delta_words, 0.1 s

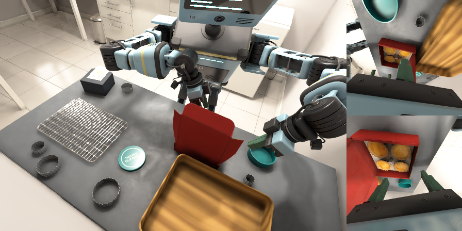R 153 497 468, 43 86 -28, 25 19 95, 86. L 279 460 297, -38 90 21, -48 0 -88, 0. Base. Camera 628, 4 75 66, 100 -6 0

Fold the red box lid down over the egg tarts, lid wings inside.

R left 44 up 40 away 4 tipnear 2 ccw 14 tipright 3 L right 0 tipaway 0 B500500500
